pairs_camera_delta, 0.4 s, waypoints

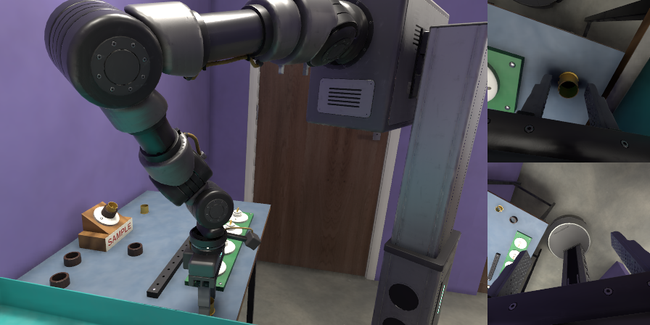R 189 -345 1182, -4 96 26, 84 -10 53, 110. L -72 275 617, -4 97 26, -11 25 -96, 46. Camera 453, 4 -96 -26

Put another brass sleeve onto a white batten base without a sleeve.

R: position x=+0 y=+0 z=+0 | L: position x=+0 y=+2 z=+1 rotation rx=+0.3 ry=+0.0 rz=+0.1 grip=-46
